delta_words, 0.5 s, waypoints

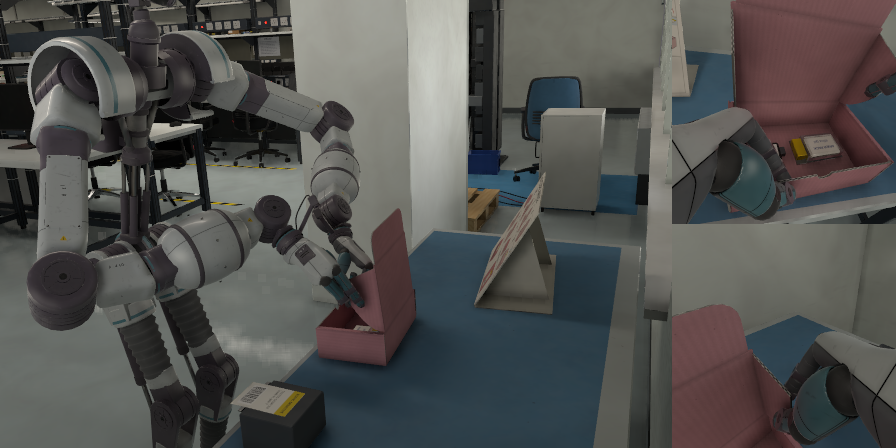R 5 557 1224, 59 80 14, 24 -1 -97, 0, tips 21 49 153, 25 74 156, 9 55 79. L -13 653 1422, -34 77 -54, -91 -14 38, 0, tips 23 -51 152, 25 -67 153, 9 -55 78. Base. Camera 714, -2 30 95, 100 6 0

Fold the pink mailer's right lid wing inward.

R right 34 up 2 away 49 ccw 7 open 19t500479500i498512496m500499510 L left 2 down 8 away 1 tipaway 0t502474489i505524489m500500500 B500500500
